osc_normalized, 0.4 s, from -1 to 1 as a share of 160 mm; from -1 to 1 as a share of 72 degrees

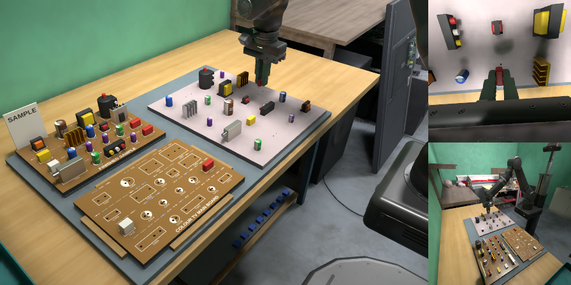R 581 -113 833, 0 0 -100, 100 -2 0, 11. Camera 112 680 1291, 50 -62 -60, -77 -64 1

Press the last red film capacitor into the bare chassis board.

[-0.225, 0.542, 0.160, 0.000, 0.000, 0.000, 1.00]
